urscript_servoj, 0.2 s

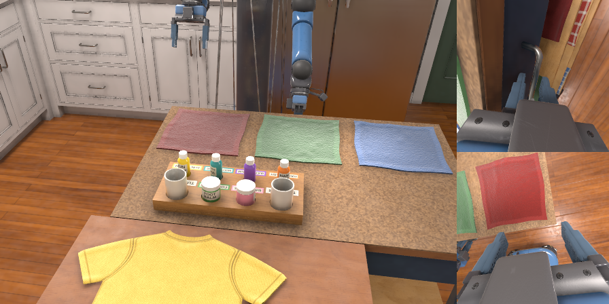R joints -11 3 125 -5 -103 9, 499 -150 1040, 42 0 -91, 0 -100 0, 94. L joints 3 -6 72 2 -31 -94, 478 233 726, 57 1 -82, -82 -1 -57, 26. Torso joints 774. Base. Camera 1826 209 1541, -81 -14 -57, -17 99 -1
servoj([-0.1977, 0.0537, 2.1771, -0.0837, -1.7999, 0.1593]) # right
rq_move(0) # right
servoj([0.0568, -0.1133, 1.2644, 0.0436, -0.5418, -1.6452]) # left
rq_move(183) # left
set_torso([0.774])
set_base([0.000, 0.000, 0.0000])

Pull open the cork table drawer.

servoj([0.0576, -0.0992, 1.2346, 0.0455, -0.5275, -1.6463]) # left
set_base([0.000, 0.000, 0.0001])
